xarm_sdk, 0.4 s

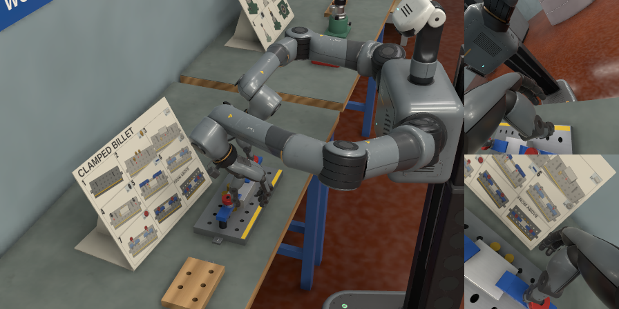R 541 -33 952, -8 1 -100, 97 -24 -8, 78, tips 18 -5 123, 28 90 124, 6 90 125, -16 90 122. L 493 227 1005, 1 0 -100, 98 19 1, 46, tips 17 -15 123, 26 -78 124, 6 -78 125, -15 -78 121. Camera 485 1517 2025, 3 -83 -56, -100 -4 -1
right.set_servo_cartesian([541.5, -33.1, 952.0, -175.6, 0.6, 75.9])
right.set_gripper_position(695)
right.move_thumb(17.9, -5.2, 122.9)
right.move_index(27.5, 89.8, 124.3)
right.move_middle(5.6, 89.8, 125.0)
right.move_ring(-16.4, 89.8, 121.5)
left.set_servo_cartesian([492.9, 227.5, 1004.9, 179.5, 0.3, 100.7])
left.set_gripper_position(408)
left.move_thumb(16.9, -15.4, 123.2)
left.move_index(26.4, -78.0, 124.4)
left.move_middle(5.6, -78.1, 124.7)
left.move_ring(-15.4, -78.5, 121.4)

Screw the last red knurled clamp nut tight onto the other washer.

right.set_servo_cartesian([529.4, -72.0, 951.0, -175.7, 0.5, 75.7])
right.set_gripper_position(585)
right.move_thumb(18.6, 7.2, 123.7)
right.move_index(27.9, 89.9, 124.3)
right.move_middle(5.6, 90.1, 124.5)
right.move_ring(-16.2, 90.0, 121.6)
left.set_servo_cartesian([494.8, 223.4, 1005.4, 179.5, 0.2, 100.7])
left.set_gripper_position(410)
left.move_thumb(16.9, -15.5, 123.2)
left.move_index(26.6, -78.4, 124.4)
left.move_middle(5.6, -78.8, 124.4)
left.move_ring(-15.4, -78.7, 121.4)
